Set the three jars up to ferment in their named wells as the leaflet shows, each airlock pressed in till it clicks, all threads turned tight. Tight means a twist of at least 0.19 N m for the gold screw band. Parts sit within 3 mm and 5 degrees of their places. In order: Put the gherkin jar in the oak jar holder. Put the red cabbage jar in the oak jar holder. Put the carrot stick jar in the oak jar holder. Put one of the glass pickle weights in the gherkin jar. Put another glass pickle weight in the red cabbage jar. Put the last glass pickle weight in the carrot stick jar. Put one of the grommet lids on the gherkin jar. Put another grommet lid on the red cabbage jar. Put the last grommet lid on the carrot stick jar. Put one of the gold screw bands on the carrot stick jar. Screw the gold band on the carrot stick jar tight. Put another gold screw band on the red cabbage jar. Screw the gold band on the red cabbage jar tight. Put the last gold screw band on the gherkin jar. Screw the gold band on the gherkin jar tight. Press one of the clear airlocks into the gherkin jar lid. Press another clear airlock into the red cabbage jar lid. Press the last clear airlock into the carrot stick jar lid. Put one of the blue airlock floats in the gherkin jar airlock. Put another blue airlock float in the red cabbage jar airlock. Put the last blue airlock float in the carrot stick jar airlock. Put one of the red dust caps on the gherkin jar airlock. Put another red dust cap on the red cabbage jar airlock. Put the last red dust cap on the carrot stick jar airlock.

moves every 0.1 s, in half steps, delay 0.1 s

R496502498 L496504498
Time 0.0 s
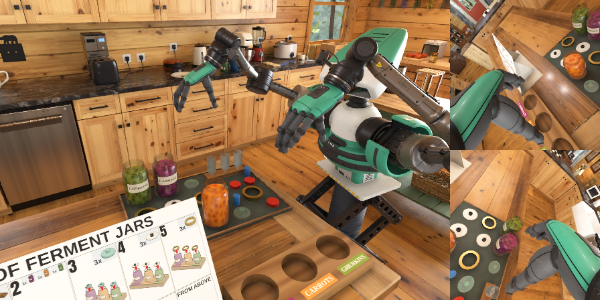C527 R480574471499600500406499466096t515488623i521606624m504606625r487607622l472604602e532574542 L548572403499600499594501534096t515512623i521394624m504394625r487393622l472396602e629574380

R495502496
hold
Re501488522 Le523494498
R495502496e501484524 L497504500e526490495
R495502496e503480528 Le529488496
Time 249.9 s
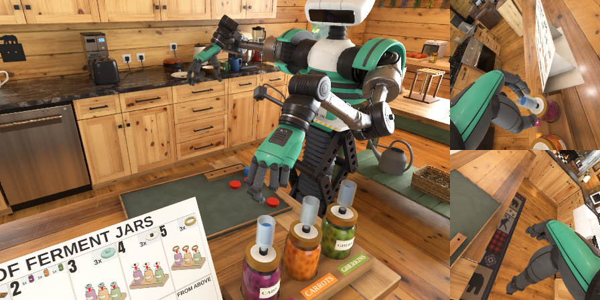C527 R484569532500600500412500453096t515488623i521606624m504606625r487607622l472604602e507547622 L524586377500600499567501574040t515480624i524426625m506425625r490460566l479461559e602580434

L497536604503522498500
L499538603502520499500
L499542603503520500500e558554515
L497542601503520500500
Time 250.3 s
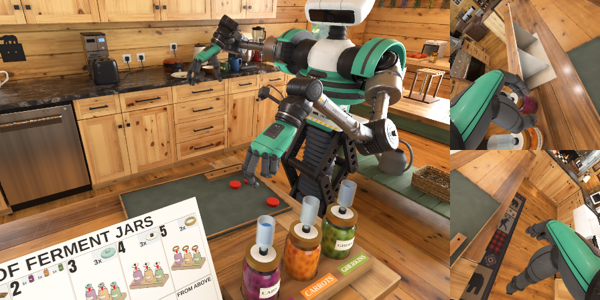C527 R484569532500600500412500453096t515488623i521606624m504606625r487607622l472604602e507547622 L524592397500600499576501565040t515480624i524426625m506425625r490460566l479461559e607589437

L497542601504520499500
L497544601503518498500
L497544601502516499500
L497544601502516499500
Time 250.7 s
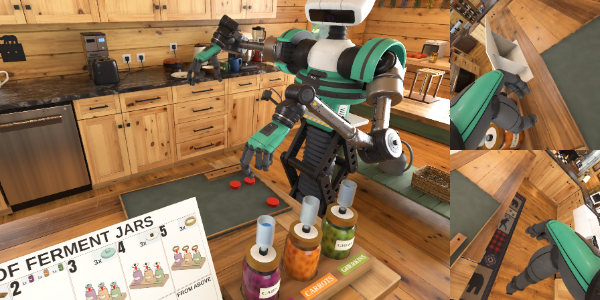C527 R484569532500600500412500453096t515488623i521606624m504606625r487607622l472604602e507547622 L525600418500600499584500554040t515480624i524426625m506425625r490460566l479461559e613598441

L497544601503516500500
L497546601503514500500
L498546598502512499500
L498546598502512499500
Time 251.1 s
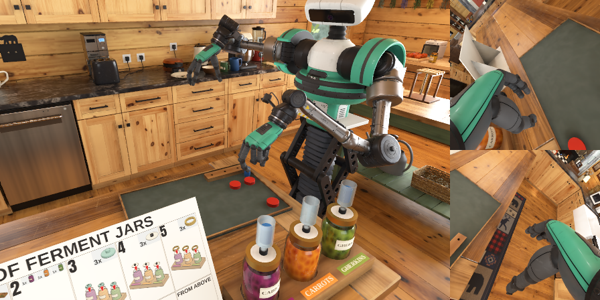C527 R484569532500600500412500453096t515488623i521606624m504606625r487607622l472604602e507547622 L525609440499600500590501544040t515480624i524426625m506425625r490460566l479461559e617605447

L498548598502512499500
L498550598502512499500
L498550598500510500500
L498550598500508500500
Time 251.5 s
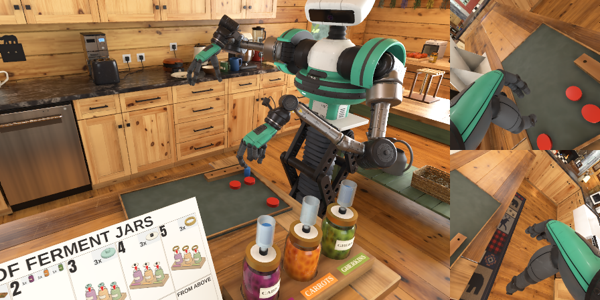C527 R484569532500600500412500453096t515488623i521606624m504606625r487607622l472604602e507547622 L525619460500600500593500536040t515480624i524426625m506425625r490460566l479461559e619610453

L498550598500508500500
L498552596502508499500
L499554593503508500500
L498552581501506502500
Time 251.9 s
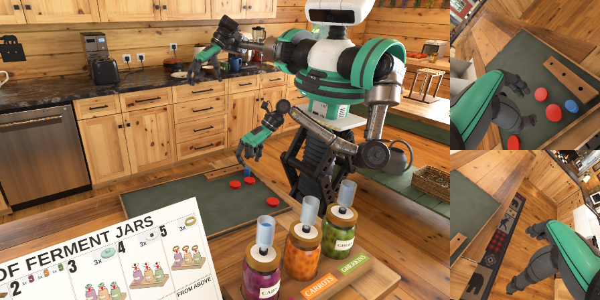C527 R484569532500600500412500453096t515488623i521606624m504606625r487607622l472604602e507547622 L525629481500600500595500531040t515480624i524426625m506425625r490460566l479461559e619615461

L499550566500504500500
L498544538
L499538516
L497526502
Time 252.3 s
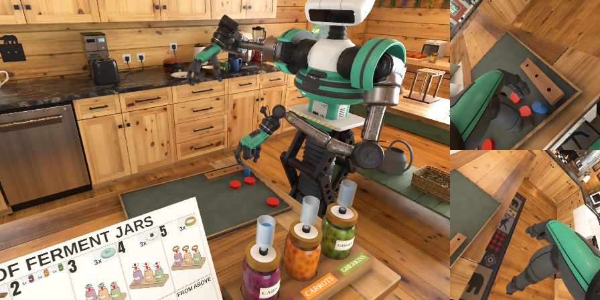C527 R484569532500600500412500453096t515488623i521606624m504606625r487607622l472604602e507547622 L525638495500600500596500528040t515480624i524426625m506425625r490460566l479461559e620618467

hold
hold
hold
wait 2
L497502500
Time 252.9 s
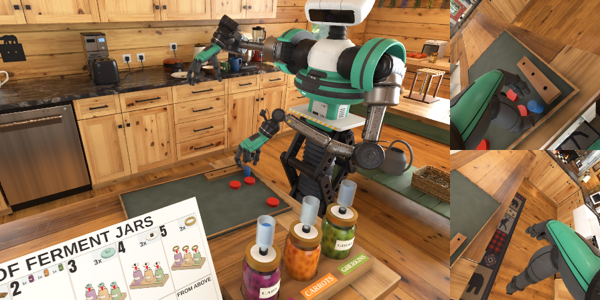C527 R484569532500600500412500453096t515488623i521606624m504606625r487607622l472604602e507547622 L525641495500600500596500528040t515480624i524426625m506425625r490460566l479461559e621618468

hold
L494502499
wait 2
L497522500t500496500i500502500m500503500
L497538500t500494500i500505500m500505500
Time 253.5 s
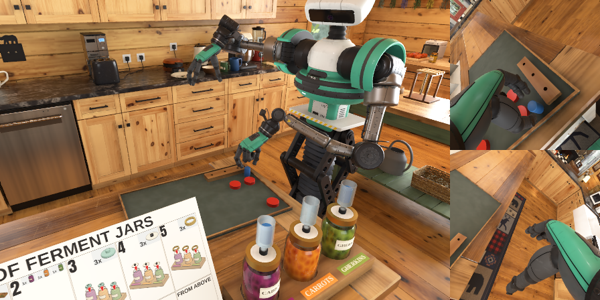C527 R484569532500600500412500453096t515488623i521606624m504606625r487607622l472604602e507547622 L525641495500600500596500528040t515480624i524426625m506426625r490460566l479461559e621618468

L497540500t500494500m500505500
L497530500t500495500i500505500m500505500
L497520500t500496500i500505500m500505500
Lt500496500i500505500m500505500
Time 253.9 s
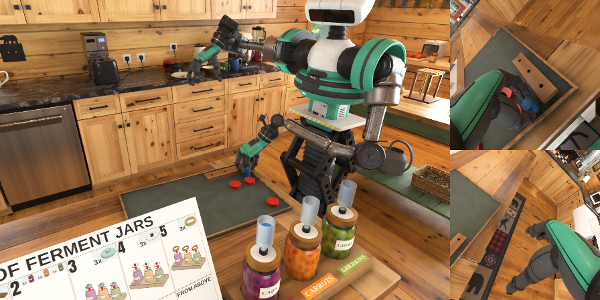C527 R484569532500600500412500453096t515488623i521606624m504606625r487607622l472604602e507547622 L525647495500600500596500528028t515474624i524431625m506431625r490460566l479461559e622619468

Lt500496500i500505500m500505500
Lt500496500i500505500m500505500
Lt500501500i500505500m500501500
Lt500498499i499501499m500501499
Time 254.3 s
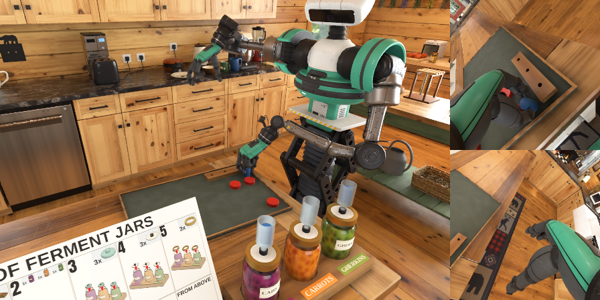C527 R484569532500600500412500453096t515488623i521606624m504606625r487607622l472604602e507547622 L525648496500600500596500528019t515470625i524437625m506437626r490460566l479461559e623619468

Lt500492498i499501499m500503499r500500499l500500499
L498502497t501489497i499501499m500504498r500500497l501500497
L498486494t501491498i500503500e512498489
L499468486i500504499r500500497l501500497
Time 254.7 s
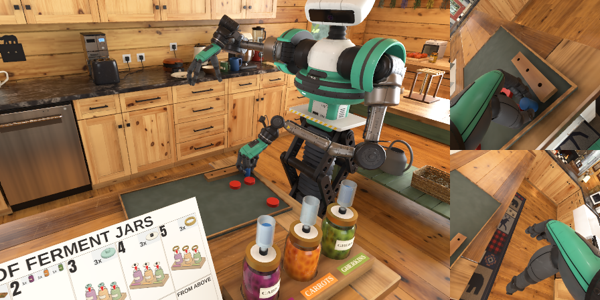C527 R484569532500600500412500453096t515488623i521606624m504606625r487607622l472604602e507547622 L525647495500600500596500528017t515469624i524437625m506437625r490460564l479461557e622619468

L503454463r500500497
L508444440l500500498
L512438422500498500500t501491498i499504499m500505499r500500497l500500498
L514436411l500499498
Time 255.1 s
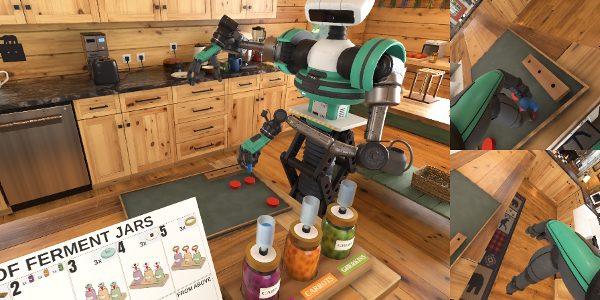C527 R484569532500600500412500453096t515488623i521606624m504606625r487607622l472604602e507547622 L526638489500600500596500528017t515469624i524438625m506437625r490460561l479461555e622617463

L515438405499496498500t501489497i499505499m500506498r500499497l500499498
L515438405l500499498
L516440404499496498500
L515440402r499499499l500499499
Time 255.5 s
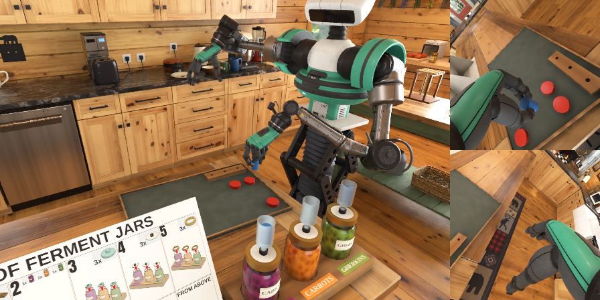C527 R484569532500600500412500453096t515488623i521606624m504606625r487607622l472604602e507547622 L530624470500600500595500530016t515469624i524438625m506437625r491459558l479459552e625612454

L515442402500496500500
L515442399500496500500
L515444399502494499500i499505498r500499499
L515444399502494499500
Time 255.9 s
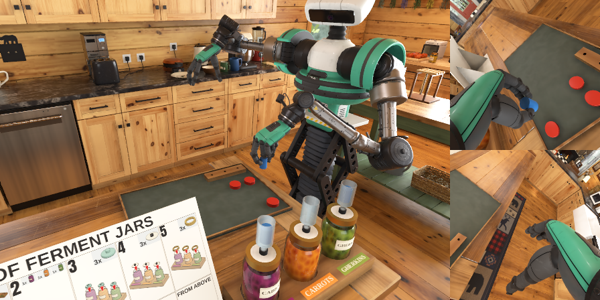C527 R484569532500600500412500453096t515488623i521606624m504606625r487607622l472604602e507547622 L535610448500600500594500533016t515469624i524438625m506437625r490458557l478458551e628604444

L515446399499494498500
L514446398497494500500
L514446398500494500500
L516448397500492500500
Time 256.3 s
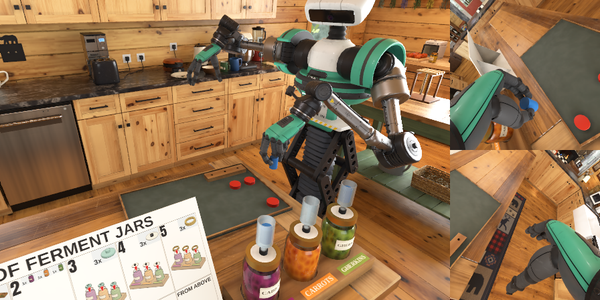C527 R484569532500600500412500453096t515488623i521606624m504606625r487607622l472604602e507547622 L539598427500600500593500537016t515469624i524438625m506437625r490458556l478458551e628597438

L516450394500492500500
L516450394500492500500
L516452394500492500500
L515456392498492501500
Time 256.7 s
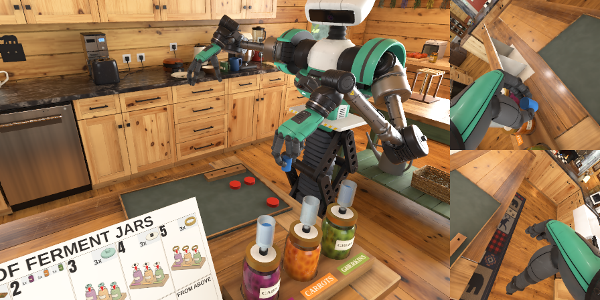C527 R484569532500600500412500453096t515488623i521606624m504606625r487607622l472604602e507547622 L543588409500600500591500541016t515469624i524438625m506437625r490458556l478458551e627591433

L516462389498492501500
L517470391500492500500
L515492402500492500500
L510514418498492501500
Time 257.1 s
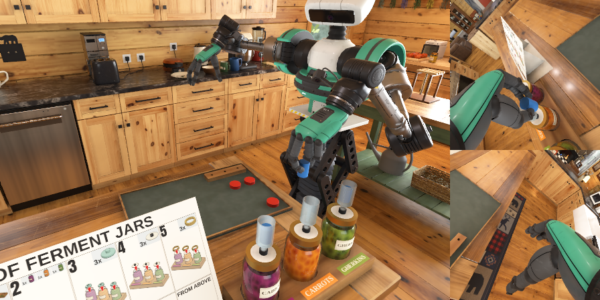C527 R484569532500600500412500453096t515488623i521606624m504606625r487607622l472604602e507547622 L548579385500600501588499547016t515469624i524438625m506437625r490458556l478458551e623581428

L503532450498494501500
L499536478
L495528494
hold
